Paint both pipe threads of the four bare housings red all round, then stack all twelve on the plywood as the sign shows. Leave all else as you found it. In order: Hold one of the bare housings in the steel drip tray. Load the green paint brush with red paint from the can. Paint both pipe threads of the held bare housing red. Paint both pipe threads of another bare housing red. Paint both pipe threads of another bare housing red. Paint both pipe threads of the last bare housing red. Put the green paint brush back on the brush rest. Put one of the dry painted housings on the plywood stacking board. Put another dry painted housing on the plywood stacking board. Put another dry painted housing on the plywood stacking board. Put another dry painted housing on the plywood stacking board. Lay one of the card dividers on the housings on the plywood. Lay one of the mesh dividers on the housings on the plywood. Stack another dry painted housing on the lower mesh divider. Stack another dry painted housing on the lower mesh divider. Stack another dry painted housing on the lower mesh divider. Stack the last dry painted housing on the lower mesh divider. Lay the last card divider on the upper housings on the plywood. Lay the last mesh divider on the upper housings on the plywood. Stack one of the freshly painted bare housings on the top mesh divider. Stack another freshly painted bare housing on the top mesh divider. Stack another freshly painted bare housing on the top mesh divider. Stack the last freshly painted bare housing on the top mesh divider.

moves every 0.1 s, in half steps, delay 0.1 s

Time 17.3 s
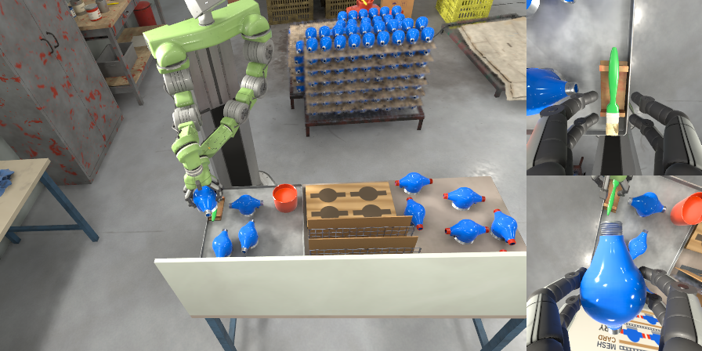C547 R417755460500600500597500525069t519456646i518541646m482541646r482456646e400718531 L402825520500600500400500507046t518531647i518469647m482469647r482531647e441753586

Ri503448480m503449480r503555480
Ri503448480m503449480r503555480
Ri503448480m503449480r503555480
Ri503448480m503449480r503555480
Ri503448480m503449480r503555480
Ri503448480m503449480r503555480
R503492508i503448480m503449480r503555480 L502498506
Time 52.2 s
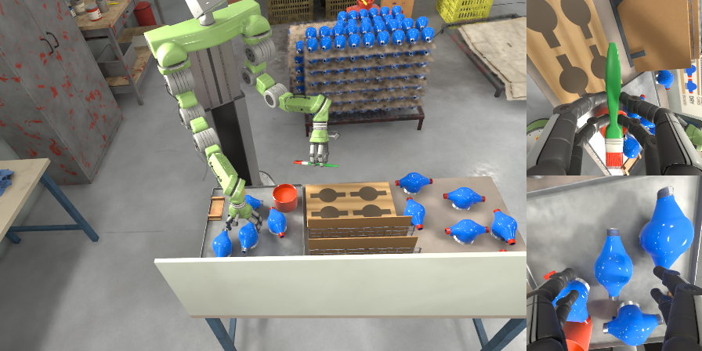C547 R444818471500600500402500519112t519436647i518564647m482564647r482436647e410755541 L529792528490581442458444429012t518512646i518484646m482489645r482511645e487762622

hold
R498510501t500507500i500495500m500495500r500504500
R501526502501502502500t500512500i500489500m500489500r500510500
R501544502t500512500i500489500m500489500r500511500
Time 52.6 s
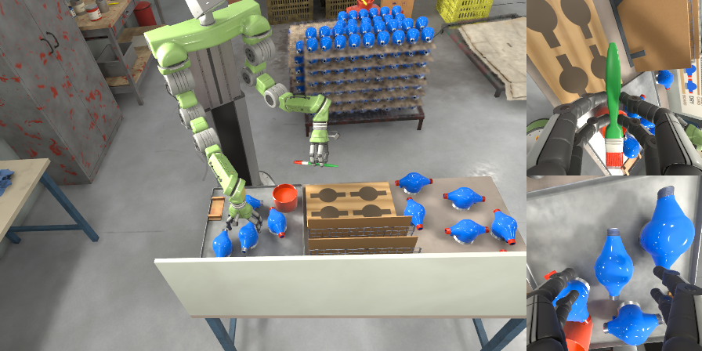C547 R444819471500600500402500519106t519440647i518562647m482561647r482438647e410755540 L529792528490581442458444429012t518512646i518484646m482489645r482511645e487762622

R501556502500502500500i500489500m500489500r500511500
R500562503t500504500i500489500m500489500r500511500
R500560503t500503500i500489500m500488500r500511500
R500546503t500505500i500489500m500489500r500511500
